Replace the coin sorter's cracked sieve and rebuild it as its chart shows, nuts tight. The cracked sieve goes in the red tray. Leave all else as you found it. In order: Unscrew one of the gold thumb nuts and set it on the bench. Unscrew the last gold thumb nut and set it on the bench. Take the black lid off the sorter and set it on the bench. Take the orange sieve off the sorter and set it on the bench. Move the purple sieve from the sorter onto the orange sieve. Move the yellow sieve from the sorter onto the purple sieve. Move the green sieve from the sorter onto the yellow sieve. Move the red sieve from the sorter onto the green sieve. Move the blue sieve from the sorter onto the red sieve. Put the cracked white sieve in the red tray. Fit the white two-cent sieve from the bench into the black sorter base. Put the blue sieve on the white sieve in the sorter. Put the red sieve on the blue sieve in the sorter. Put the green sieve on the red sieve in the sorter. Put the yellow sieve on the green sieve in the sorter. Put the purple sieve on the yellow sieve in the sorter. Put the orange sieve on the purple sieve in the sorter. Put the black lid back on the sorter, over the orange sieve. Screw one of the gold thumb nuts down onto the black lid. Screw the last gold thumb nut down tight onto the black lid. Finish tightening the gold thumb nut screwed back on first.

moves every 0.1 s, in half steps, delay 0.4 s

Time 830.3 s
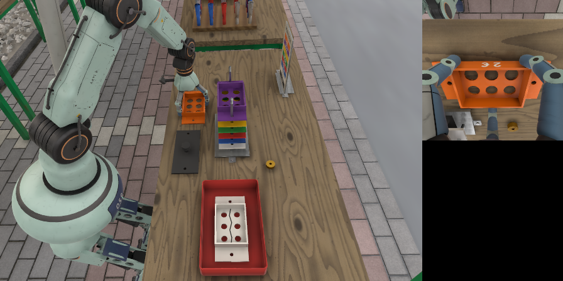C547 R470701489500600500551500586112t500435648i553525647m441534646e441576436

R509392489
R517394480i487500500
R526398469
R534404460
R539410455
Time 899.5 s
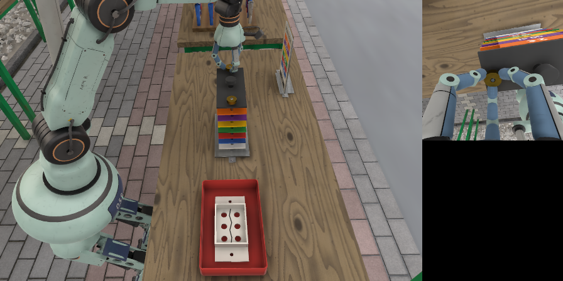C547 R510646468500600500436500423023t500480646i517510646m483509646e441568417

R500500500500450500500t500497500i503502500m497502500
R500500500500410500500t500496500i504502500m496503500
R500500500500392500500
R500500500500390500500
R500500500500390500500t500498500i502501500m498501500
R500500500500386500500m498501500
R500500500500388500500i501501500
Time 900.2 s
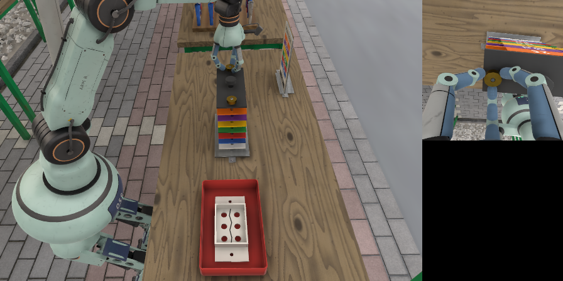C547 R510646468500600500467500406030t500477646i520512646m480511646e441568417

R500500500498390501500i501501500
R500500500498388501500t500499500
R500500500500388500500
R500500500501388502500
R500500500501388502500
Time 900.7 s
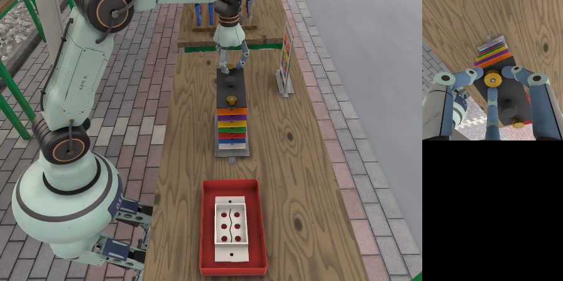C547 R510646468500600500565500424037t500474646i523513646m477513646e441568417

R502500499500388500500
R500500500500388500500
R500500500498388501500
R500500500498388501500
R500500500500388500500
